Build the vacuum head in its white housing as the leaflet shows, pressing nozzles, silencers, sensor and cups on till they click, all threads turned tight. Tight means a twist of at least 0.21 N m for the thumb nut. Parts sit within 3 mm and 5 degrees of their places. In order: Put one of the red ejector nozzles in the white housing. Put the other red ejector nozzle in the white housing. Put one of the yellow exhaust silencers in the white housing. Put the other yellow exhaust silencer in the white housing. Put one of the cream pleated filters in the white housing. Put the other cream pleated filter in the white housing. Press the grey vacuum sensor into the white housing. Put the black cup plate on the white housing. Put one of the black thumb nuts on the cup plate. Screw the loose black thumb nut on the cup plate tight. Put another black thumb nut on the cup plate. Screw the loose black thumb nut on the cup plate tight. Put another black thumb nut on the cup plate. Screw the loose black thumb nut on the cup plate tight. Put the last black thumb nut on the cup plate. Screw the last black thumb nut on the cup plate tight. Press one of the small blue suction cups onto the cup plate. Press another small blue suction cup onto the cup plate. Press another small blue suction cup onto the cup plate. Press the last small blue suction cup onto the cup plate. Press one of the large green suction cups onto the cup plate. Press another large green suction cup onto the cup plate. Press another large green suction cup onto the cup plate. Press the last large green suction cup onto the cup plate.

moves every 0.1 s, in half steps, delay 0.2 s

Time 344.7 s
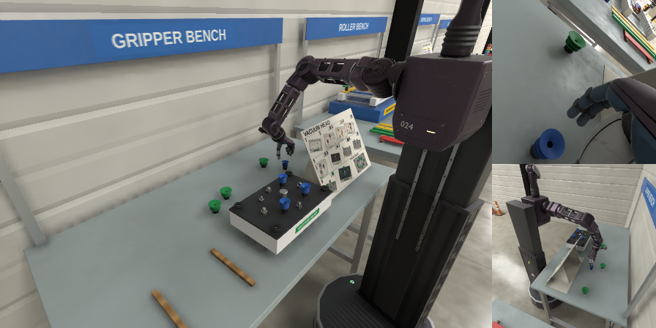C528 R544636528500600500583500556053t513507604i520572605m505572605r492534555l482533550e563538518

hold
hold
hold
R503520498t500507500i500494500m500495500
R506542499
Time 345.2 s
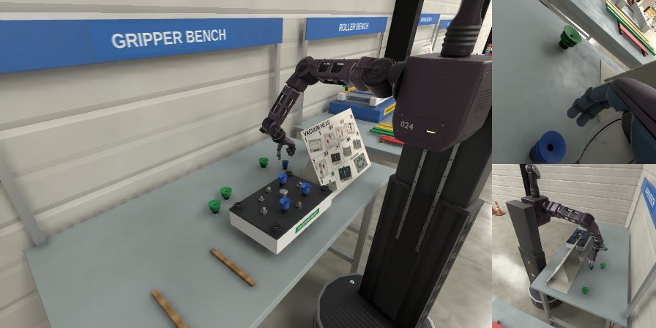C528 R544637529500600500585500552053t513507604i520572605m505572605r492534555l482533550e563539518

R506548499m500495500
R503542498t500505500i500495500m500495500
R503528498i500495500m500495500
R503516498t500503500i500495500m500495500
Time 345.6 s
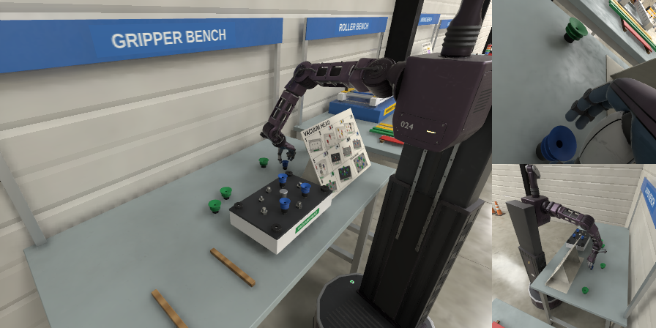C528 R545644529500600500585500552042t513513604i520567605m505568605r492534555l482533550e561543516

Rt500503500i500495500m500495500
Rt500503500i500495500m500495500
R499498498t500504500i500495500m500495500
Ri500495500m500495500
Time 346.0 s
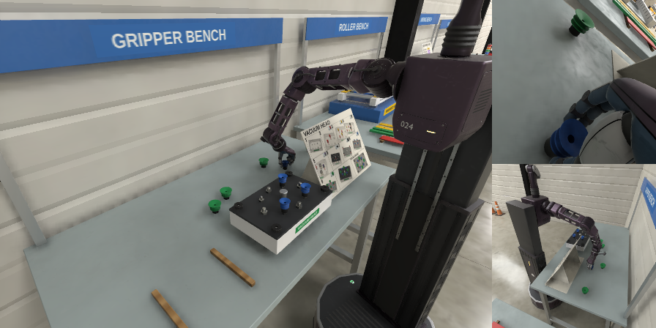C528 R546648529500600500585500552033t513516604i520561605m505562605r492534555l482533550e559547514

Rt500504500i500495500m500495500
Ri500495500m500495500
Rt500499500i499501500m500494500
Rt500503499i499498499m500498499
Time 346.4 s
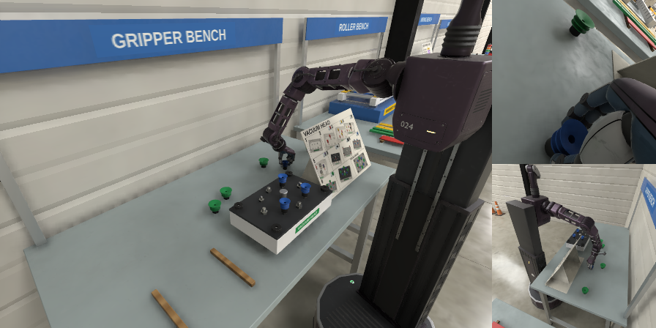C528 R545648529500600500585500553024t513519604i521556605m505556606r492534555l482533550e559547514

Rt500510498i499495499m500497498r500500499l500500499
R500486496502498499500t501515496i499493498m500496497r500500497l501500498
R496460493502492499500t501512498i499494499m500496498
R489444490500482500500t501512497i499493498m500495498l501500498
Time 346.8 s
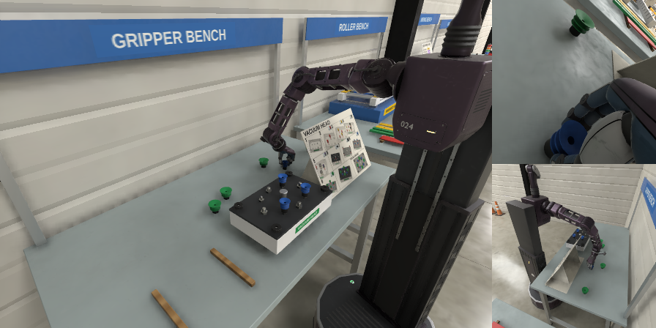C528 R545648529500600500585500553021t513520604i520554605m505554605r492534555l482533549e560546515

R484442484500470500500t501512497r500500498l500500498
R480450479500462500500t501513497i499492498m500494498r500500498l500500498
R478456478500460500500t501515496i499492497m500493497r500500498l500500498
R477460477500460500500t501516496i499491497m500493497r500500498l500500498
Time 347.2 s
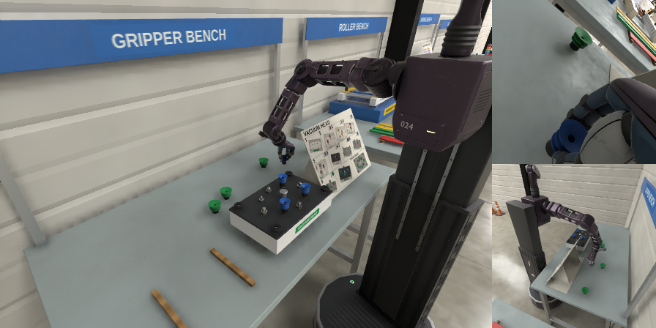C528 R543639527500600500578500563019t513522604i520554605m505553605r492534552l483533547e562540517

R477464477500460500500t501517495i498490497m500491497r500500498
R477466477500460500500r499500498l500501498
R477466477500460500500
R478466478500460500500
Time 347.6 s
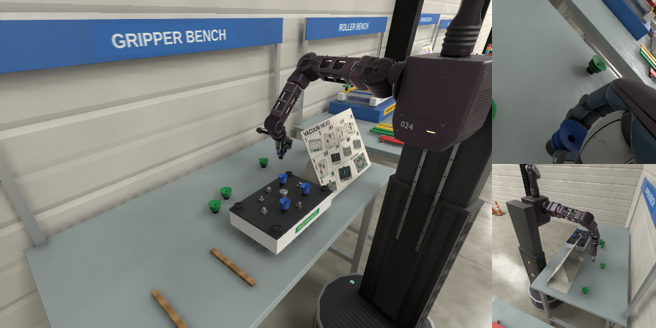C528 R539630523500600500556500583017t513523604i520553605m505552605r492534550l482533545e565535519

R477466477500460500500t502516495i499491497m499493497r500501499l500501499
R477468477500460500500
R477468474500460500500
R477470474500460500500
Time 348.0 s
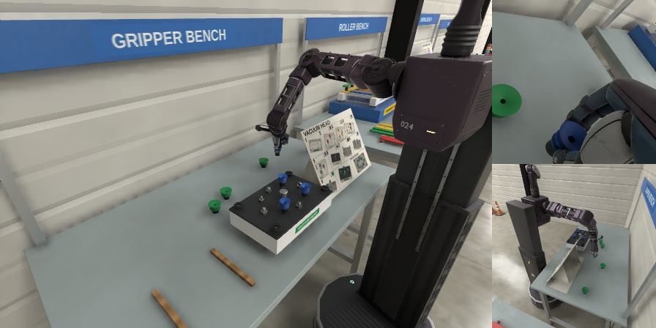C528 R534623519500600500530500595016t513523604i519552605m505551605r491534548l482534543e567531520

R476470475500460500500r500501499e502480499
R475472473500460500500e498478497
R476476472500460500500e498482497
R478484471500460500500
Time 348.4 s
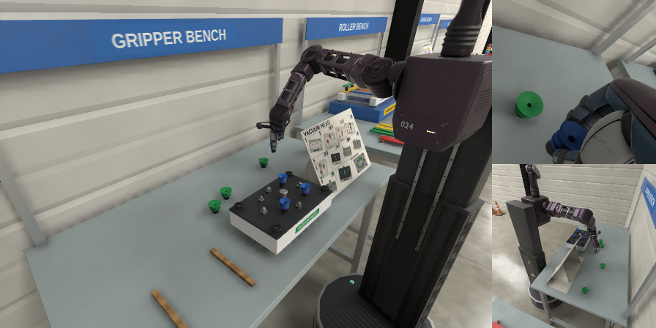C528 R528617514500600500501500600015t513524604i520552605m505551605r492535548l482535543e568528520

R478490471500460500500
R478494471500460500500
R478498471498460501500
R479500468498460501500
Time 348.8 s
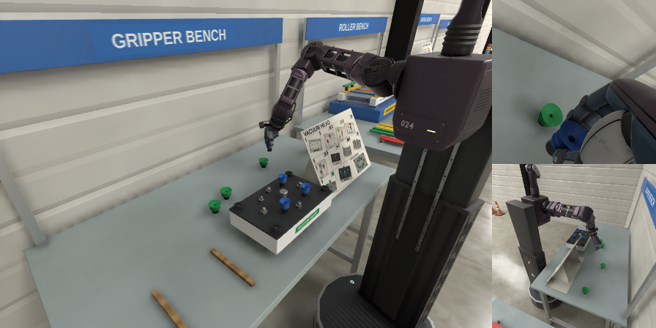C528 R524613509501600501473500596015t513524604i520552605m505551605r492536547l482535543e568525520

R479502466500460500500
R479502461501460502500
R480500456500460500500
R481498446500460500500
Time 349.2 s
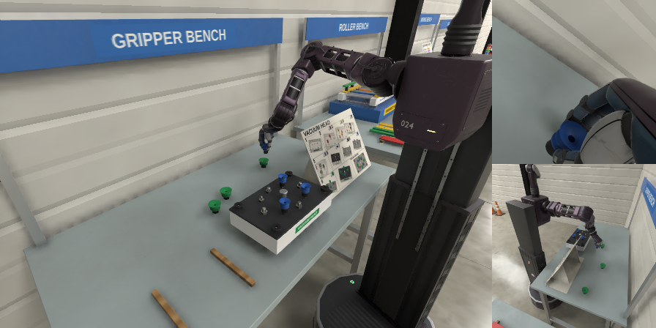C528 R519613502501600500446500584015t513524604i520552605m505551605r492536547l482535543e567526520

R481496437498460501500
R485494432498460501500
R489492432500460500500
R495492433500460500500
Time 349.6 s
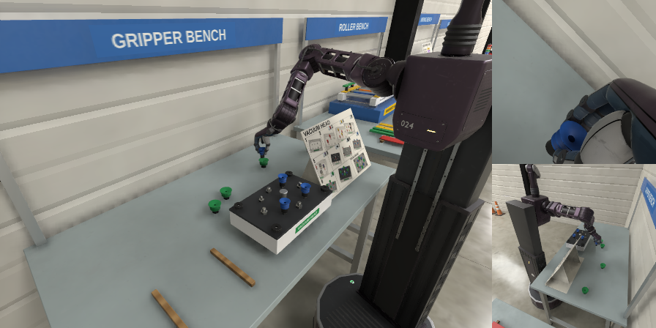C528 R514613492500600500424500565015t513524604i520552605m505551605r492536547l482535543e565528519

R498492438500460500500
R500494442498460501500
R501494443498460501500
R501494443500460500500
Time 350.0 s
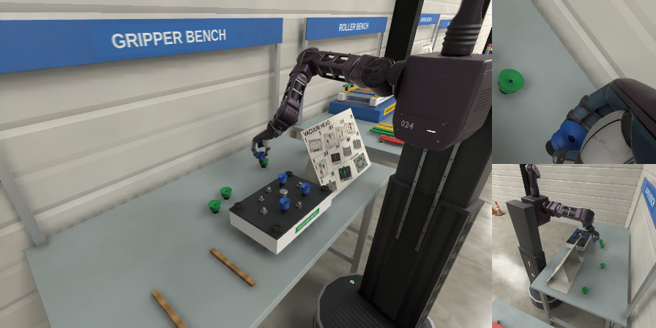C528 R513612479500600501409500541015t513524604i520552605m505551605r492536547l482535543e564531518

R501494443500460500500
R501494443500460500500
R499492444498460501500
R499492444498460501500
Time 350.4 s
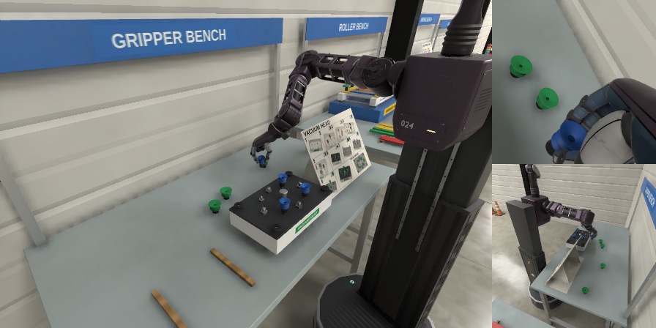C528 R513611467500600501401500513015t513524604i520552605m505551605r492536547l482535543e562533517

R499494444500460500500
R497494445500460500500
R497494445500460500500
R499494444500460500500
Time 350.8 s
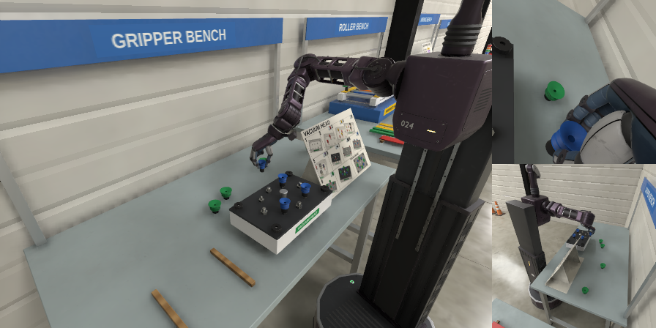C528 R512609456500600500401500484015t513524604i520552605m505551605r492536547l482535543e560536516

R499494444500460500500
R497492445500460500500
R497492445500460500500
R497494445498460501500
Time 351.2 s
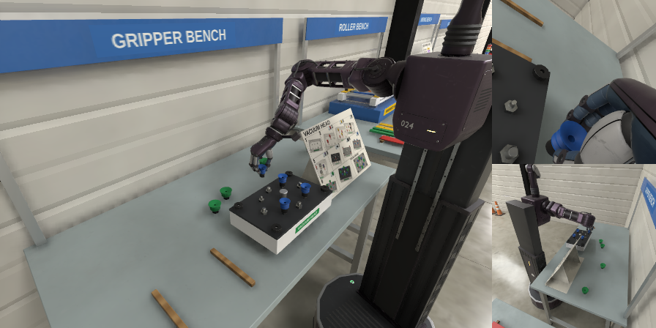C528 R512608445500600501410500457015t513524604i520552605m505551605r492536547l482535543e558541514

R497494445498460501500
R498494450500464500500t500515496i499491497m500494498r500501500
R499494459500470500500
R500496472500478500500e487506487
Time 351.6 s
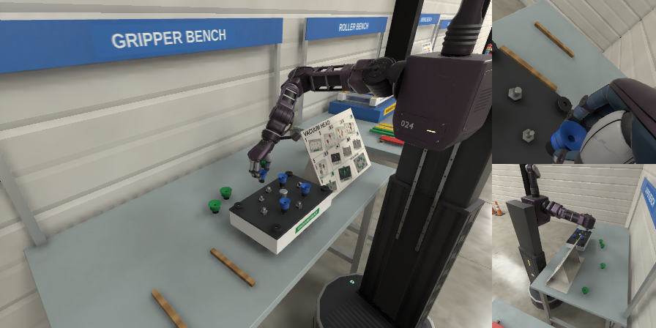C528 R511607434499600500426499433015t513524604i520552605m505551605r492536547l482535543e554546510

Re492494495
hold
hold
R503500498t502516495
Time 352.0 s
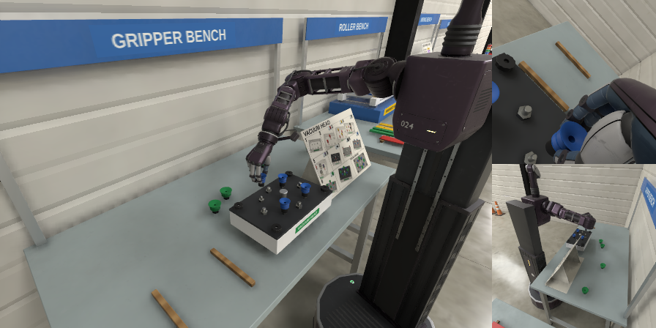C528 R510606428500600500438500422016t512524604i520552605m505552605r492536547l482535543e551548507

R503504498
R502522499
R502542499
R502548499
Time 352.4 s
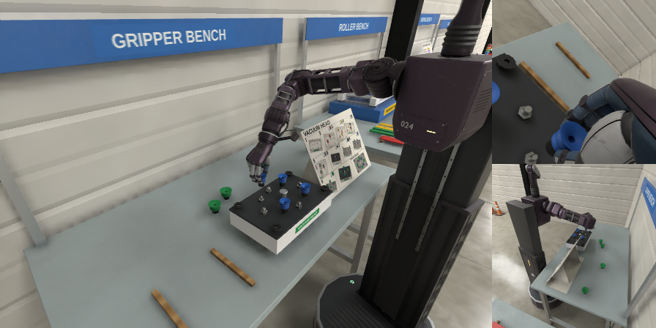C528 R511606428500600500438500422016t512524604i520552605m505552605r492536547l482535543e551548507

R502542499
R502528499
R502518499
R502514499t503516495
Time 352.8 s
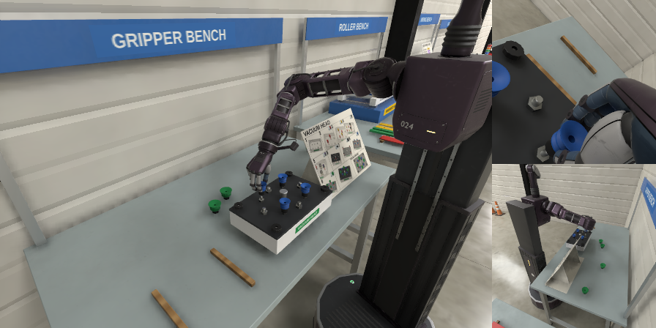C528 R510616428500600500438500422017t512523604i520552605m505552605r492536547l482535543e550552505

R502512499
hold
hold
hold
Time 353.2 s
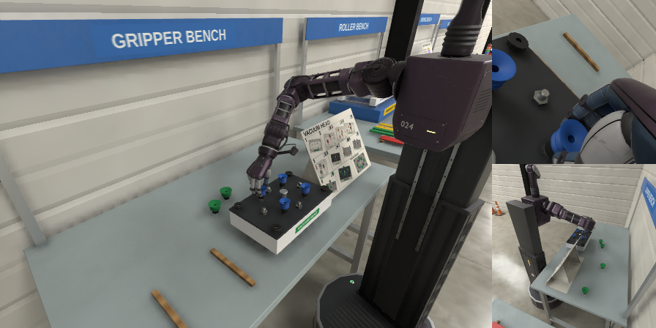C528 R510619428500600500438500422019t512522604i521553605m504552606r492536547l482535543e550553505

hold
R501500497t502514496i498491497m500495498
R501502497t501505499i499497499m500498499
R502500499t500499500i500501500m500501500
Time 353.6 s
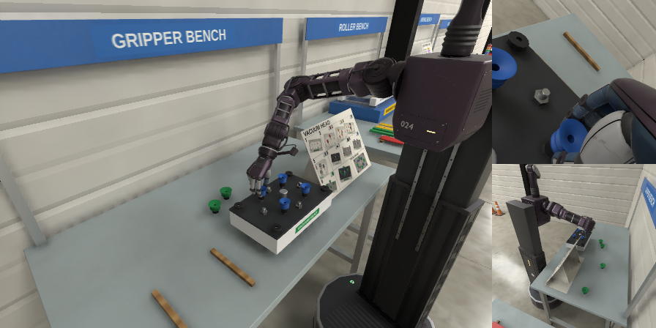C528 R511619428500600500438500422019t513521604i521554606m504553606r492536547l482535543e550554505

Rt500497500i500503500m500503500
R502496499t500495500i500505500m500505500
R502494499t500488499i500514499m500516499r500498502l500500502
R502490499t500491500i499512500m501513500r500499502l500499503
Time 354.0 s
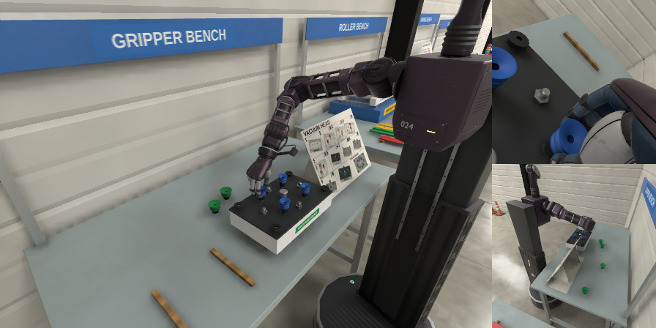C528 R510619428500600500438500422023t513519604i521556606m504554606r492536547l482535543e550554505

R503486498t500495500i499508500r500498505l501498505
R503480498m501502500r500499503l500499503
R502476499t500501500i500499500l500500503
R501476497t500501500r500500502l500500502
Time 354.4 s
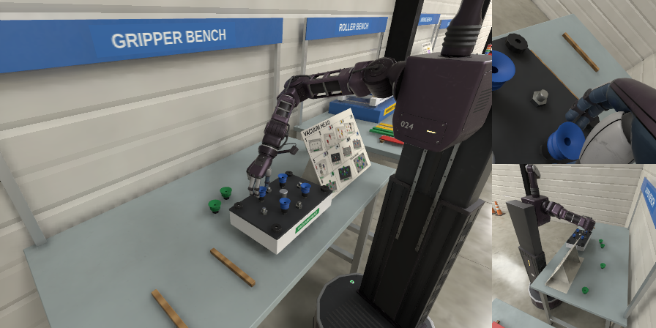C528 R511617428500600500438500422046t513510604i520568606m505568606r492535550l482534546e550553505

R501480497
R502488499
R502494499r500500502l500500501
hold
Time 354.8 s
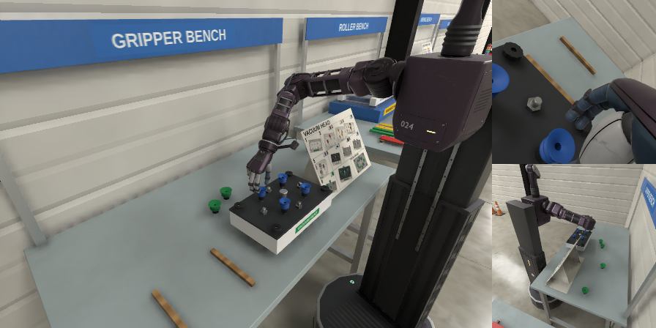C528 R511613428500600500438500422045t513511604i520568606m505568605r492534553l482533549e551551506

hold
Rr500500501
Rt500512500i500488500m500488500
hold
Rt500512500i500487500m500487500
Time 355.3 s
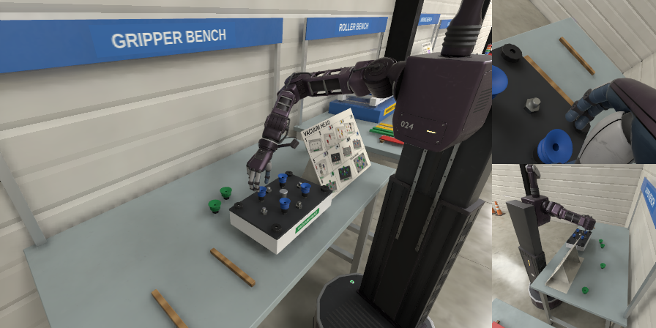C528 R511612428500600500438500422045t513511604i520567606m505568605r492534555l482533550e551551506

Rt500508500m500494500
Rt500503500m500496500
Rt500503500
Rt500502499i500497499m500497499
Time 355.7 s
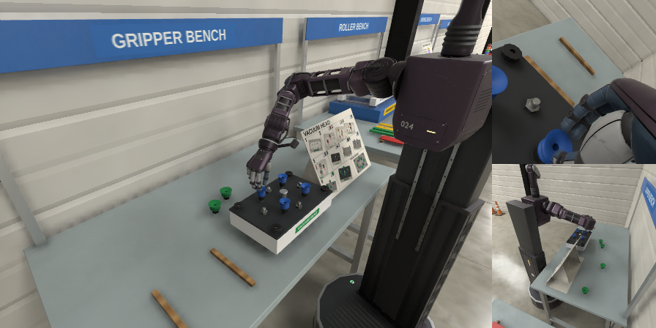C528 R511612428500600500438500422018t513523604i520554606m505554606r492534555l482533550e551551506

Rt501510497i499494498m500494498r500500498l501500499
R502502499t500501500i500500499m500499500r500500501l501500500
R502510499i500502501m500501501r500500501
R501514497m500503501
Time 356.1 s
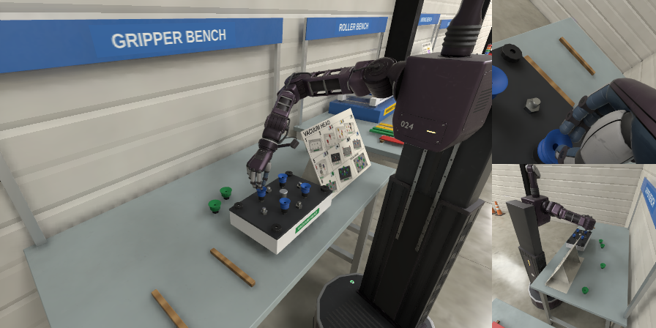C528 R511612428500600500438500422007t513530603i520549604m505549604r492534554l482533549e551551506

R501516497
R502518499i500501500
R503524501
R500526500m500502500
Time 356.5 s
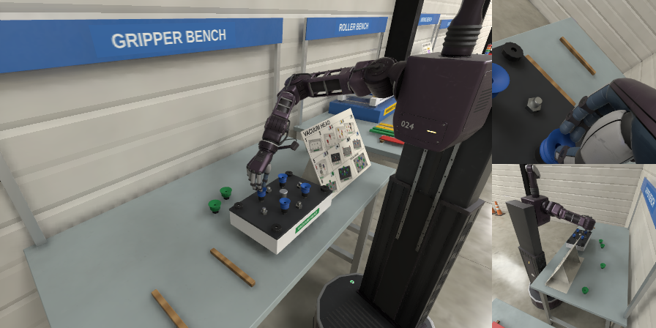C528 R511614428499600499438499422012t513527604i520551605m505551605r492534556l483533550e550551506

R500524500t500499501i500502500
R500516500
R500506500i500501500
R499496498t501504499i500497500m500497500r500500499
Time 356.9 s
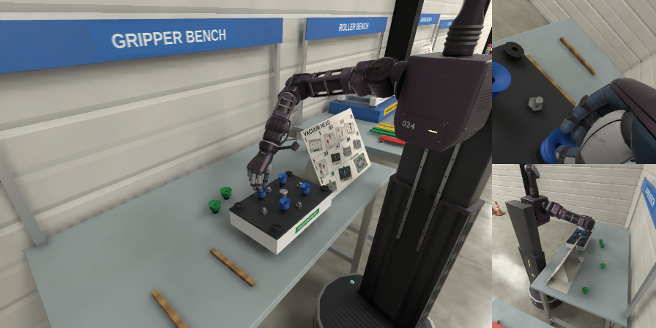C528 R511614428499600499438499422012t513528604i520552605m505552605r492534556l483533550e550552505

R499488498t501510496i499493498m500494498r500500497l500500498
R502484499t500498500i500500501m500500501r499500500l500499500
R503488498i500502501m500502501r500500501
R503494498i501504501l500500501
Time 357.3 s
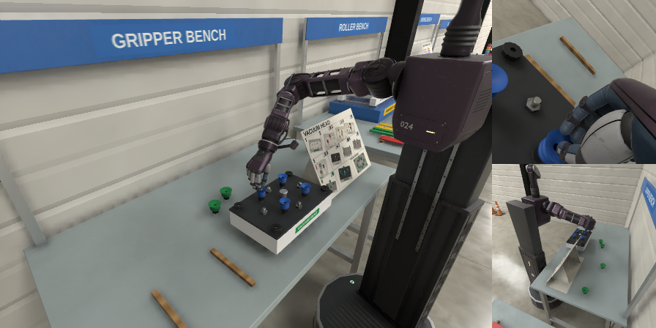C528 R510613428500600500438500422003t513534602i519548604m505549604r492534554l482533549e551551506

hold
Rt500497501i500503500m500502500
R501486506500504500500t500486500i500514500m500514500
R502468520500512500500t500474500i500526500m500526500
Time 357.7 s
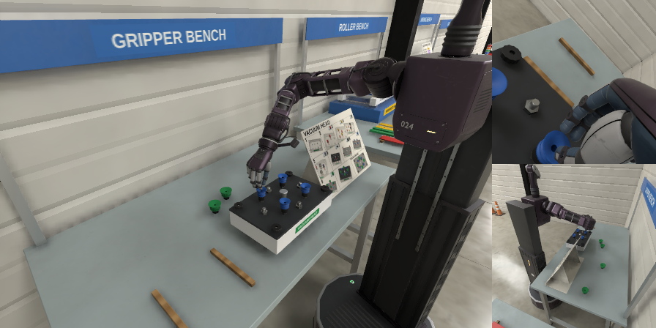C528 R511612428500600500438500422013t513527604i520552605m505552605r492534556l482533550e551551506

R503466540500524500500t500475500i500525500m500525500
R503480559500532500500
R504494568500538500500
R503502571500540500500
